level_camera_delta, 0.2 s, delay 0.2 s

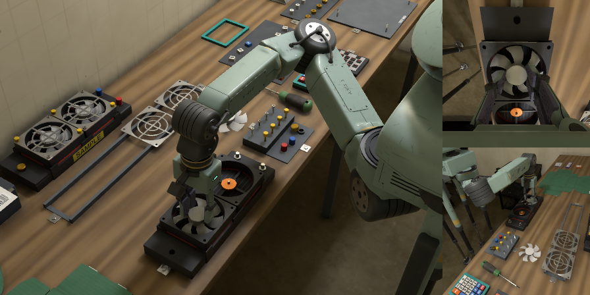R -44 953 826, -1 100 0, -84 -1 54, 40. Base. Camera 1025, 0 68 73, 100 -1 0

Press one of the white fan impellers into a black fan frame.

R500492502500500500515 B500500500
